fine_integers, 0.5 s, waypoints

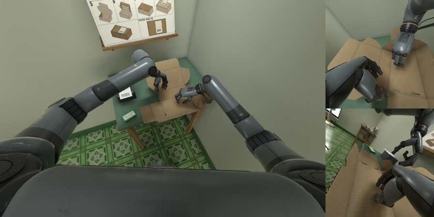R 561 -107 824, 3 23 -97, 9 97 23, 20, tips 17 29 124, 25 65 124, 6 65 124, -13 40 67. L 584 29 916, -33 -5 -94, -78 57 24, 44, tips 17 -16 124, 26 -77 124, 6 -77 125, -13 -40 67. Base. Head 2 58. Camera 116 3 1445, 53 2 -85, 3 -100 0
56095,-10684,82400,1496,31024,3574,1965,1686,2865,12376,2513,6478,12437,560,6481,12425,-1309,4003,6665,58424,2925,91647,13132,-24948,-1526,4388,1699,-1635,12373,2626,-7667,12447,560,-7678,12455,-1309,-4006,6673,0,0,0,318,10156

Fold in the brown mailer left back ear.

55722,-10659,81150,1516,31146,3719,2831,1985,2049,12541,2499,6500,12441,560,6487,12418,-1311,4003,6676,59405,3498,90337,9011,-25847,-1858,4417,1708,-1618,12373,2646,-7685,12450,560,-7697,12460,-1309,-4008,6662,-2,0,0,299,10146
